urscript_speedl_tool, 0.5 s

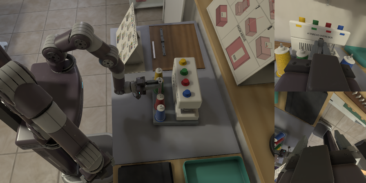R -175 854 207, 0 100 0, -70 0 -71, 94. L 69 1037 733, 99 -14 -1, -1 0 -100, 17. Base. Camera 1226, -4 83 55, 100 5 0

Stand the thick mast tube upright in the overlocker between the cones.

speedl(in_tool([-0.001, 0.002, 0.000, 0.00, 0.00, 0.00]), a=5) # right
rq_move(0) # right
speedl(in_tool([-0.010, 0.001, -0.003, 0.00, 0.00, 0.00]), a=5) # left
rq_move(235) # left
set_base([0.000, 0.000, 0.000])
